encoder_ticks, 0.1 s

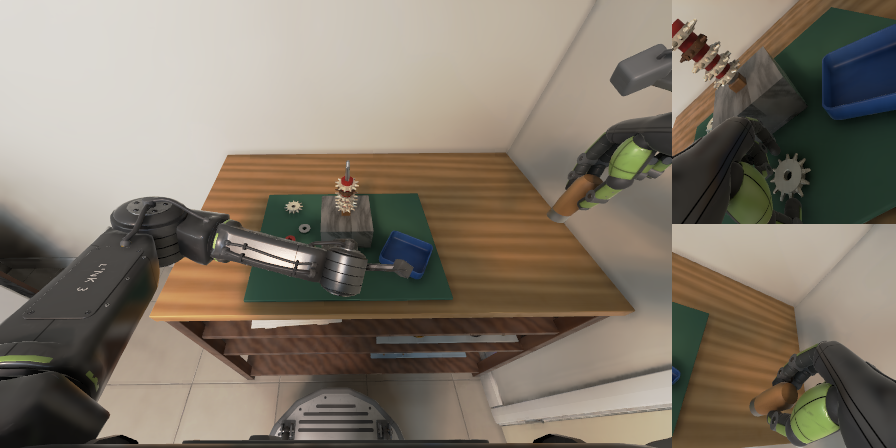R joints 132 82 -97 129 -98 100 -114, 370 -360 1110, 0 1 -100, 91 -41 0, 19, tips 14 28 124, 24 65 126, 6 60 124, -10 43 56, -22 42 51. L joints 75 14 -101 113 33 -92 104, 411 -29 820, 3 0 -100, -100 0 -3, 35, tips 15 -12 111, 15 -81 111, 6 -43 74, -10 -40 66, -22 -39 59. Torso joints 383. Base. Head 0 49. Camera 100 -3 1349, 66 0 -75, 0 -100 0
3555,2979,948,3513,931,3186,748,19,14,28,124,24,65,126,6,60,124,-10,43,56,-22,42,51,2904,2203,895,3334,2422,1007,3231,35,15,-12,111,15,-81,111,6,-43,74,-10,-40,66,-22,-39,59,383,0,0,2048,2047,2601

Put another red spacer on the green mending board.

3555,2979,948,3513,931,3186,748,4,18,50,117,21,48,120,5,54,121,-10,43,56,-22,42,50,2930,2207,931,3356,2461,979,3216,33,16,-15,109,16,-78,110,6,-44,73,-10,-40,66,-21,-39,60,383,0,0,2048,2048,2600
